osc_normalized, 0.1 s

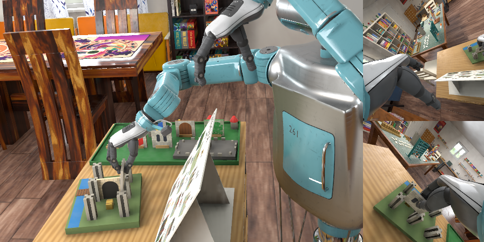R 575 -242 142, 15 -4 -99, 94 -31 16, 2, tips 17 38 125, 21 56 125, 4 55 125. L 433 98 475, 0 0 -100, -100 0 0, 96, tips 15 12 123, 21 -106 124, 4 -106 125. Base. Camera 859 812 734, -38 -84 -40, -89 44 -8

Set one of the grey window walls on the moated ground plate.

[0.014, -0.005, -0.012, 0.026, 0.054, 0.000, 1.00, 0.000, 0.000, 0.000, 0.000, 0.000, 0.000, 0.000, 0.000, 0.000, 0.000, 0.000, 0.000, 0.000, 0.000, 0.000, -1.00, 0.000, 0.000, 0.000, 0.000, 0.000, 0.000, 0.000, 0.000, 0.000, 0.000, 0.000, 0.000]
